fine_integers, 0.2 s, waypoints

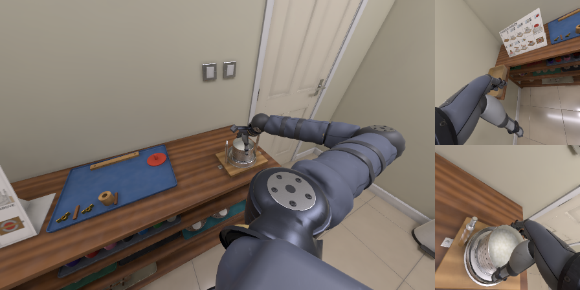R 291 -647 958, 0 0 -100, 68 -73 1, 96, tips 15 -13 123, 21 110 121, 4 110 125, -13 106 122, -28 101 104. L 311 460 1235, 0 0 -100, -100 0 0, 96, tips 15 12 123, 21 -106 124, 4 -106 125, -13 -107 122, -28 -104 102. Base. Head -59 39. Camera 95 -74 1437, 41 -66 -63, -85 -52 0
29121,-64731,95839,29205,11422,25,9600,1520,-1251,12253,2125,11039,12107,441,10957,12512,-1252,10555,12223,-2771,10110,10407,31086,45997,123480,-22209,22209,18,9600,1500,1198,12309,2112,-10565,12424,398,-10618,12530,-1257,-10691,12154,-2815,-10436,10223,0,0,0,-10215,6758

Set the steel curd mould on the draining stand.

29096,-64632,95640,29181,11415,25,9191,1143,1202,12568,1884,9294,12591,622,9120,12688,-1096,9809,12392,-2818,10226,10291,31052,46089,123448,-22203,22211,8,9600,1500,1196,12309,2112,-10563,12425,398,-10616,12531,-1257,-10692,12153,-2815,-10435,10223,0,0,2,-10127,6752
